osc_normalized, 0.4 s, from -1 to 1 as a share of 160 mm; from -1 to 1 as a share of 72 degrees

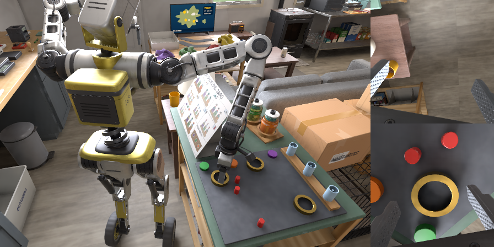R -85 -442 846, 0 0 -100, -96 27 0, 89. L 477 86 1156, 0 0 -100, 0 100 0, 110. Base. Camera -659 -343 1530, 78 8 -62, 11 -99 1

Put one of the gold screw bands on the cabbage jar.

[-0.005, 0.018, -0.029, 0.000, 0.000, 0.000, -0.62, 0.000, 0.000, 0.000, 0.000, 0.000, 0.000, -1.00, 0.000, 0.000, 0.000]
